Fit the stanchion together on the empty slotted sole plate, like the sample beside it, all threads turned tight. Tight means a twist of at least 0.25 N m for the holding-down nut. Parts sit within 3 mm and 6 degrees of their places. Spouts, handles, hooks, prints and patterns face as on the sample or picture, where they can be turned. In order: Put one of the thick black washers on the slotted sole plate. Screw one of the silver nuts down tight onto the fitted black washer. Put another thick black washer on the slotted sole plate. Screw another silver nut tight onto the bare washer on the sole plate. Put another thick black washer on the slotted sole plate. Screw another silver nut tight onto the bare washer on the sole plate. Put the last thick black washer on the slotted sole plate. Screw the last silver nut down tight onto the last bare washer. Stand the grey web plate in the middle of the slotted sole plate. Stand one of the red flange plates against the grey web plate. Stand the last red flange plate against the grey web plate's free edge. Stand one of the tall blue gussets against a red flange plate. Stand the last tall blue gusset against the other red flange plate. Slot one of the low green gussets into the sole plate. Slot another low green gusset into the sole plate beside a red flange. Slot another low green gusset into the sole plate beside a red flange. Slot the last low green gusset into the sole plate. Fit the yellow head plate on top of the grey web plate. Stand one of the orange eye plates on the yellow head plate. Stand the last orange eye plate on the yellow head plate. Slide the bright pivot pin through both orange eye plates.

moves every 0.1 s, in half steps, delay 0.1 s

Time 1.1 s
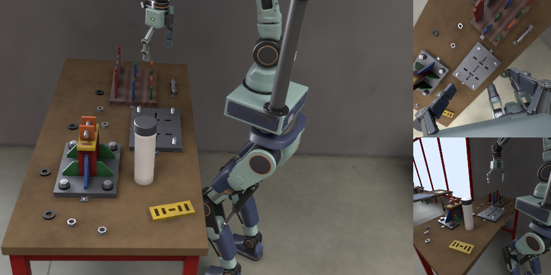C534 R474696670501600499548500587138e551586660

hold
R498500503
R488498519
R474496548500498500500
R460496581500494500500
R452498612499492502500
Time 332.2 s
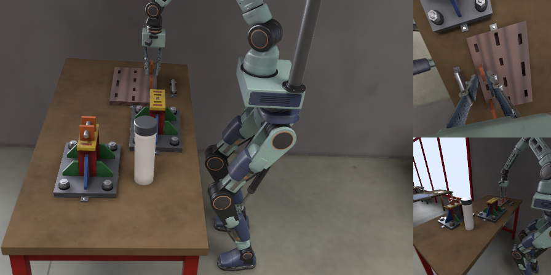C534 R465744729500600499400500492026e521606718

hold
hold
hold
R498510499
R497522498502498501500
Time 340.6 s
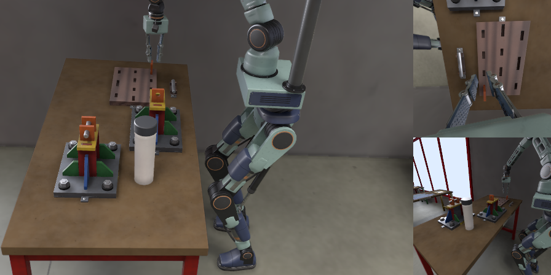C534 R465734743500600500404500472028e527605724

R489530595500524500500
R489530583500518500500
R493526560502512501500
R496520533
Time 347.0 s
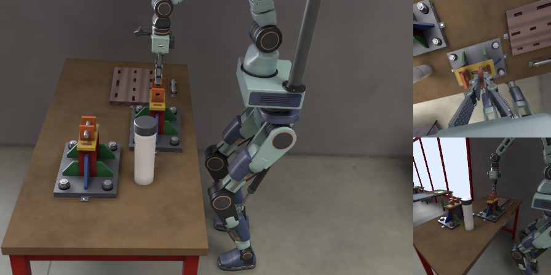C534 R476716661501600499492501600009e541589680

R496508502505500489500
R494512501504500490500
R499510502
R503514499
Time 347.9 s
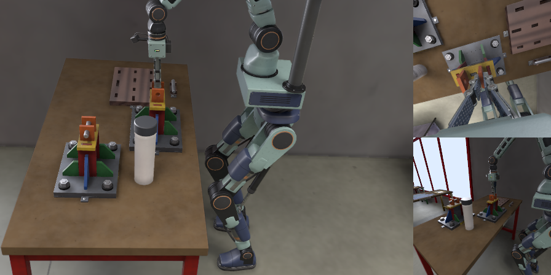C534 R475720661506600501492499600009e534592678

hold
hold
hold
hold
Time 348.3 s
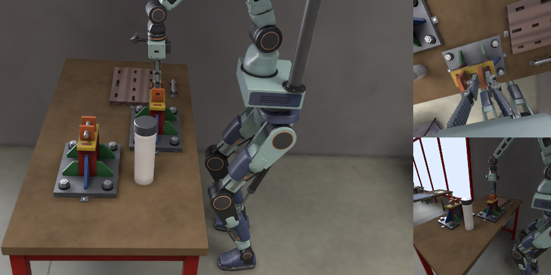C534 R475721661506600501492499600025e534592678

hold
R500486500
R500466500
R501450503500502500507
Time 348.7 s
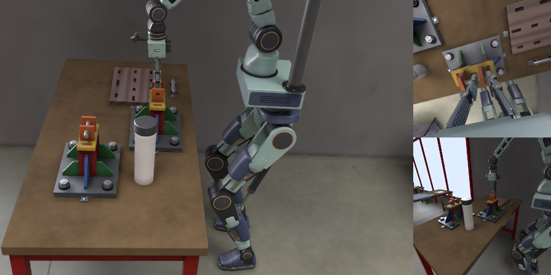C534 R475719661506600501492499600025e535592678

R502448508
R506460528500510500500
R511480557500524500500
R515504581500538500500
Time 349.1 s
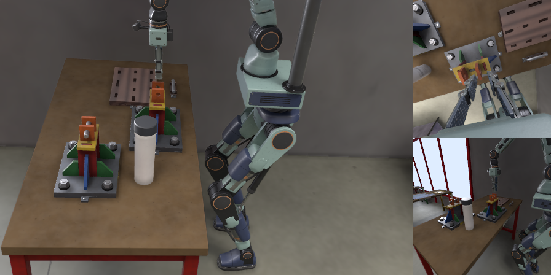C534 R476709665506600501498499600032e541589680

R517530592499550502500
R519546593499558502500
R519556593501562503500
R518560590502562504500
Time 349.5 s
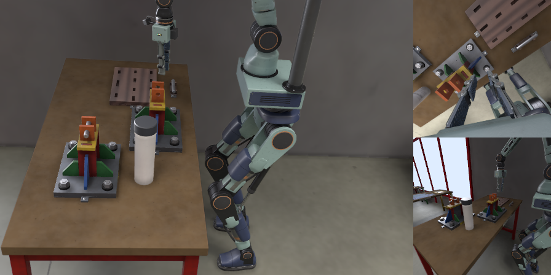C534 R480716684505600498536500593032e543588685

R518560587503562502500
R518560587503564502500
R518560587503562502500
R517562589503562502500
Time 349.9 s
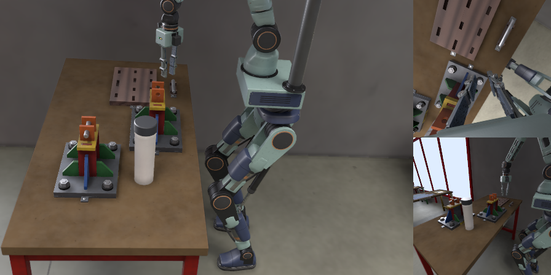C534 R484730703502600498575500566032e537591689

R517562589503560502500
R518562587503556502500
R518560587503550502500
R516556579502540501500
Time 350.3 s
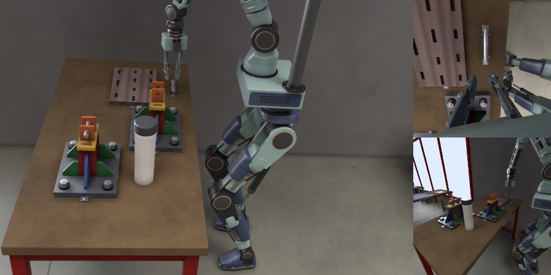C534 R488743722501600499596500529032e526597696

R514552568502530501500
R509542549502518501500
R505528525502508501500
R501516510
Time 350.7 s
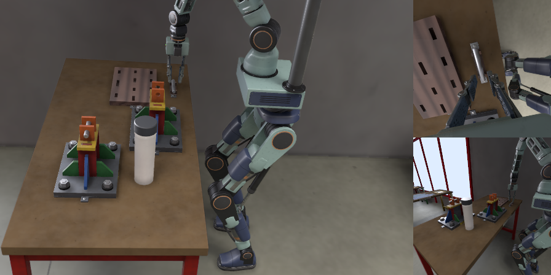C534 R490753735500600499600500509032e518604706

hold
R500502500500500500500
hold
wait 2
R497508501
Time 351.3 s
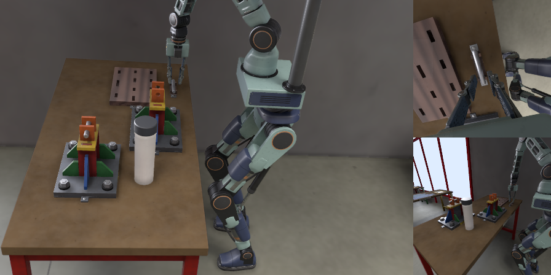C534 R490755736500600500600500508032e517606708

R496520500500502500500
R496534500
R498540499
R500528500
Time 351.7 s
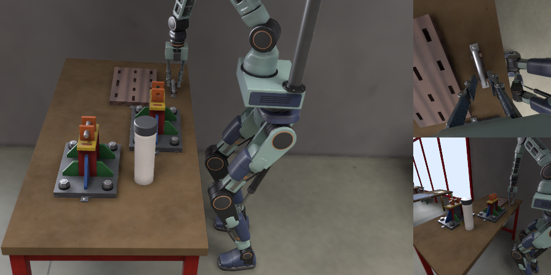C534 R490760736500600500600500507032e514609710

R500512500
hold
hold
R500500500
R500500500500500500476
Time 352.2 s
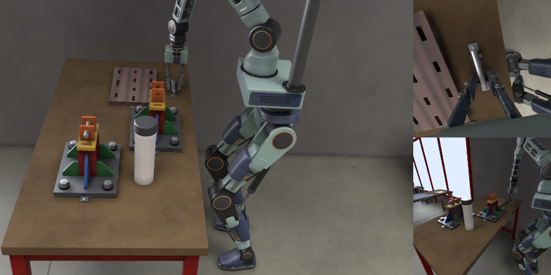C534 R490763736500600500600500507032e512611712

hold
hold
hold
hold
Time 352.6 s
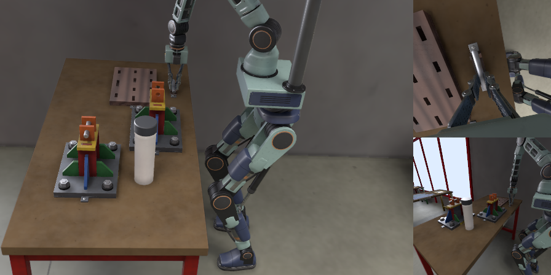C534 R490763736500600500600500507015e512611712

hold
hold
hold
hold
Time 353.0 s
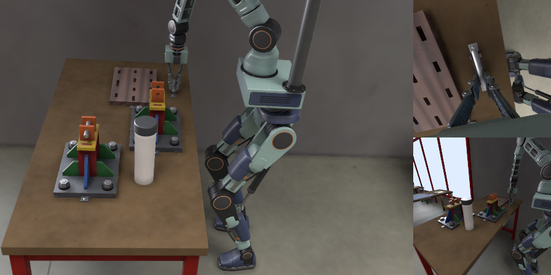C534 R490763736500600500600500507015e512611712

hold
R500482500
R500462493500498500500
R498442470500492500500
R494430446500488500500
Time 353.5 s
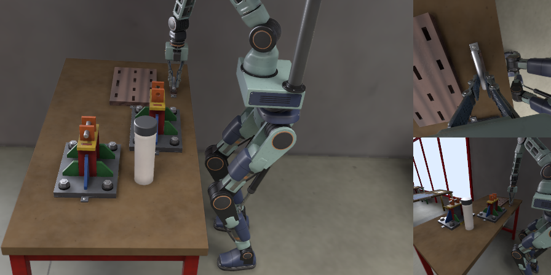C534 R490758735500600500600500509015e514608710

R493426429501490498500
R492426419501494498500
R492428416500496500500
R491428414
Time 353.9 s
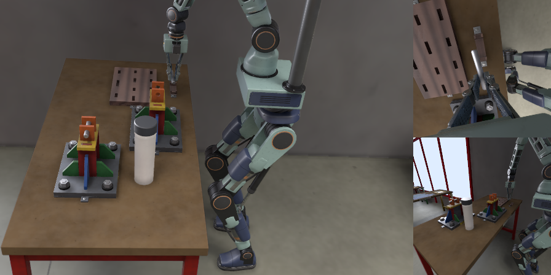C534 R488742719500600500599500515015e524598695

R493430415
R492430416498504499500
R490430415498506499500
R490428415500506500500
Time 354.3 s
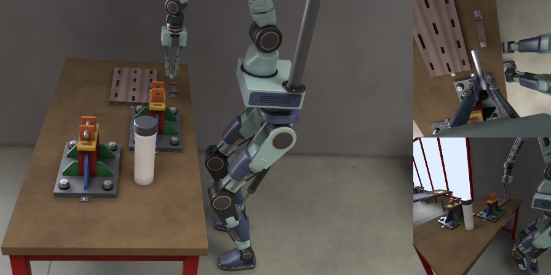C534 R486727701500600500599500514015e538590684

R491432414500504500500
R490438411498506499500
R489446405498506499500
R491456399500508500500
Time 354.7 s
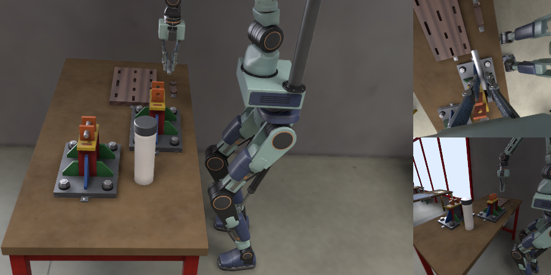C534 R484712682501600500600499510015e551586681

R489468395500508500500
R488478393498510499500
R489490391498508499500
R489496391498506499500
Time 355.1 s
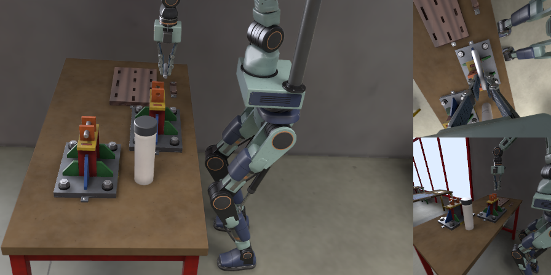C534 R482706659501600501600499503015e552586677

R489502391
R489508391499498502500
R490520404499494502500
R491532418499490502500
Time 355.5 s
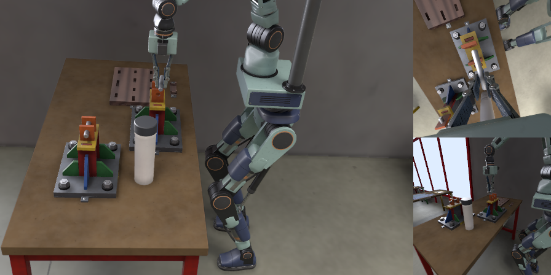C534 R480708635501600501600498503015e546589668

R494548446
R496558476498496499500
R500548496
R499532502
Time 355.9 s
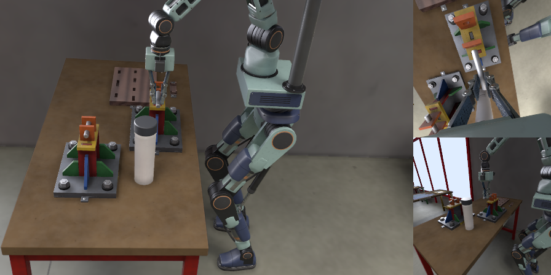C534 R479718626502600501600498508015e540594659

R500512500
R500502500
hold
hold
hold
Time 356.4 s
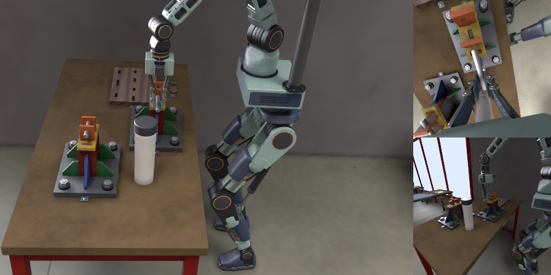C534 R479721626502600500600498508015e538596658

R500498507502498501500
R499498513503498502500
R500498514
R500498512
R499498513
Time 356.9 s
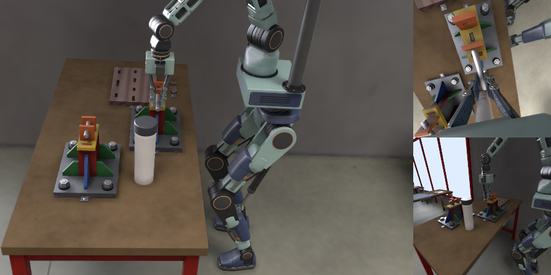C534 R479721628501600501600499508015e538595658

R499498513
R500498512
R499498509
hold
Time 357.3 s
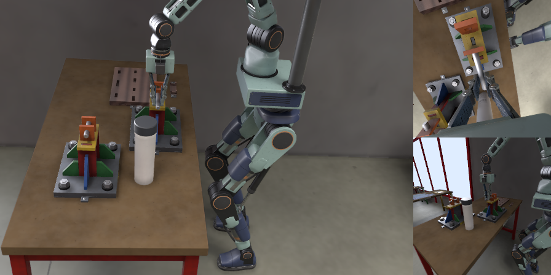C534 R478721630501600501600499508015e539595659

hold
hold
hold
hold
R500498512
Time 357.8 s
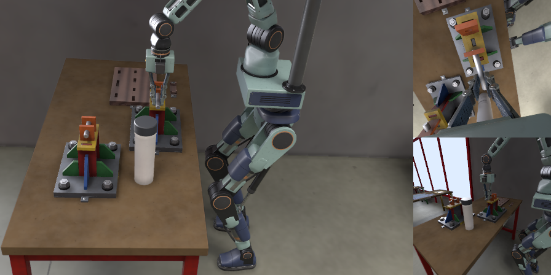C534 R478721631501600502600499508015e539595659

R498498522
R498498529
R498498529
R497498527
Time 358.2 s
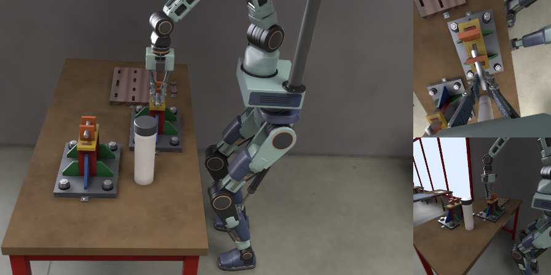C534 R478721636501600501600499508015e539594661

R497500527
R498498522
R499498516
R500498512
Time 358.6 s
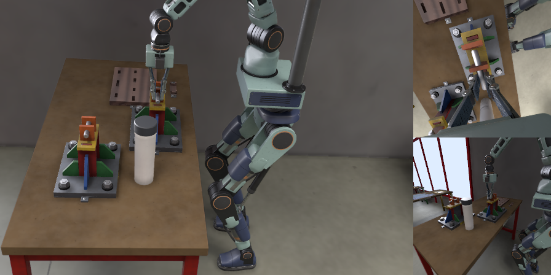C534 R477721641501600501600499508015e539593663

R500498512
hold
hold
hold
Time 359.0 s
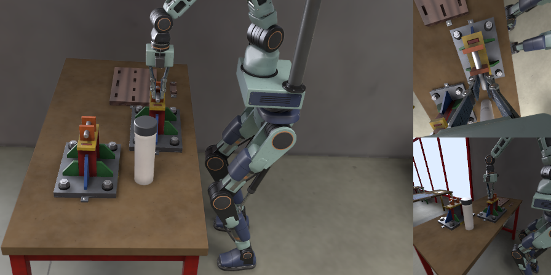C534 R477721643501600501600499508015e539593664

hold
hold
R500500500500500500510
hold
hold
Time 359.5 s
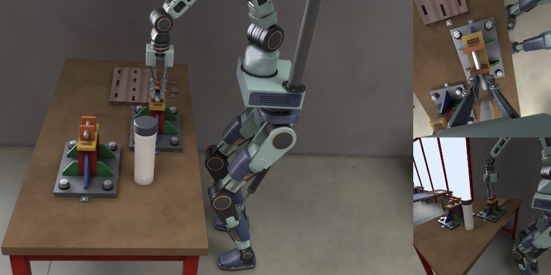C534 R477721642501600501600499508020e539593664

hold
R501500491
R502500475
R503502466503500499500
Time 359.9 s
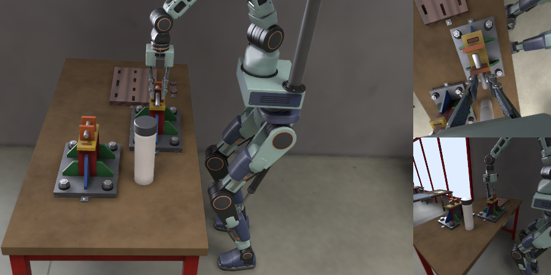C534 R477721641501600501600499508025e539593664

R502502468
R501500479
hold
hold
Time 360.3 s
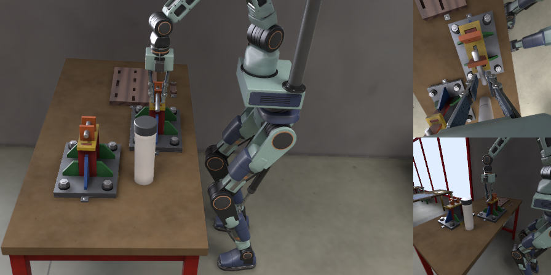C534 R478721636501600503600499508025e538594661

R500500500497502501483
hold
R500500500500500500500
hold
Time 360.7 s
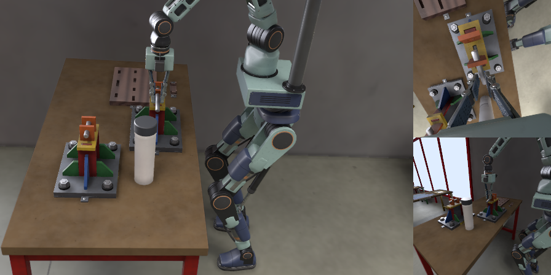C534 R478721636501600502600499508012e538594661

hold
hold
R499500502
R499500509
R499500516
